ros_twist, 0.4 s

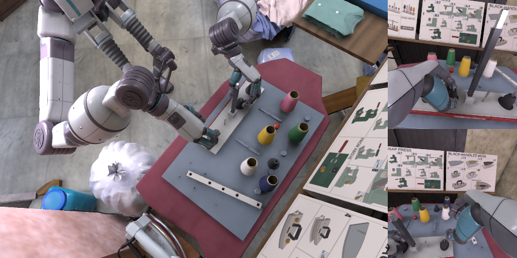R 788 -209 1020, 15 43 -89, 96 -27 4, 38, tips 22 29 153, 34 87 155, 9 88 155. L 772 1 859, 26 -56 -79, -93 -37 -4, 23, tips 21 -35 153, 34 -78 155, 9 -79 154. Base. Camera 978 -395 1736, -28 20 -94, 74 67 -8

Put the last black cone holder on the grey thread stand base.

right_twist: {linear: {x: 0.189, y: 0.087, z: -0.101}, angular: {x: -0.41, y: 0.04, z: 0.47}}
right_gripper: {position: 0.038}
right_thumb: {thumb_x: 0.000, thumb_y: 0.000, thumb_z: 0.000}
right_index: {index_x: 0.000, index_y: 0.000, index_z: 0.000}
right_middle: {middle_x: 0.000, middle_y: 0.000, middle_z: 0.000}
left_twist: {linear: {x: -0.016, y: 0.054, z: 0.091}, angular: {x: 0.00, y: 0.00, z: -0.01}}
left_gripper: {position: 0.039}
left_thumb: {thumb_x: 0.000, thumb_y: 0.020, thumb_z: 0.000}
left_index: {index_x: 0.000, index_y: -0.024, index_z: -0.003}
left_middle: {middle_x: 0.000, middle_y: -0.019, middle_z: 0.000}
cmd_vel: {linear: {x: 0.000, y: 0.000}, angular: {z: 0.000}}
